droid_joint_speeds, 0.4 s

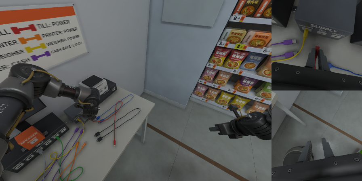R joints 95 82 -110 133 -57 -25 -56, 413 -427 149, 41 7 -91, 17 -99 0, 30. L joints 92 22 -133 96 -69 -25 45, 549 333 44, 27 42 -87, 84 -55 0, 11. Torso joints 779. Base. Head 0 42. Camera 134 0 681, 74 0 -67, 0 -100 0

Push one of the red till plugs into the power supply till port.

[0.00, -0.01, 0.00, 0.01, -0.01, -0.01, 0.01, 0.73, -0.01, 0.03, 0.01, -0.05, 0.03, 0.00, -0.08, 1.00, 0.001, 0.000, 0.000, 0.000, 0.00, 0.00]
